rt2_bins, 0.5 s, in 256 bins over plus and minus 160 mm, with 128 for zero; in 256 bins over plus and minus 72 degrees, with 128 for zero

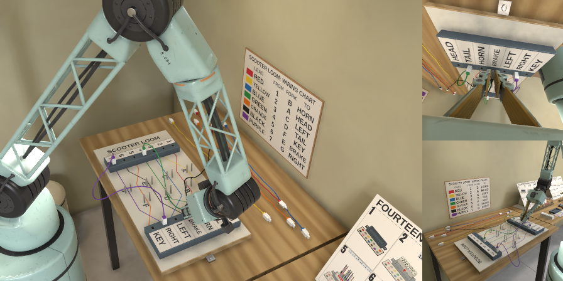R 277 -395 84, 40 53 -75, -79 61 0, 12. Camera -566 -784 1029, 75 30 -59, 39 -92 4

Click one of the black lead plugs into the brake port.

0 128 128 117 128 129 128 255
